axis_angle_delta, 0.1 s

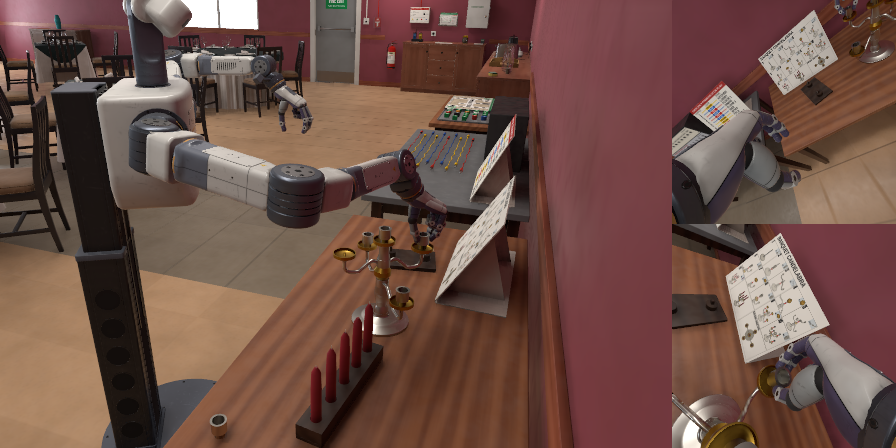R 674 -207 236, 0 0 -100, 97 23 0, 22, tips 12 27 124, 24 64 125, 7 64 125, -11 43 56, -22 41 51. L 429 400 373, 0 0 -100, -91 42 0, 55, tips 15 -12 125, 24 -82 125, 6 -82 126, -10 -40 66, -21 -39 59. Base. Camera 223 -1291 769, 19 90 -40, 98 -20 2

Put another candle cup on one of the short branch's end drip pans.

right position: 0.1 -0.1 -0.1; rotation: 0.00 0.01 -1.00 24.9; gripper: 0.8; thumb: 0.4 1.7 -0.4; index: -0.1 -0.7 -0.2; middle: -0.1 -0.8 -0.2; ring: 0.0 0.0 0.0; little: 0.1 0.0 0.0
left position: 0.0 0.0 0.0; gripper: 5.5; thumb: 0.0 0.0 0.0; ring: 0.0 0.0 0.0; little: 0.0 0.0 -0.1
base: 0.0 0.0 0.0
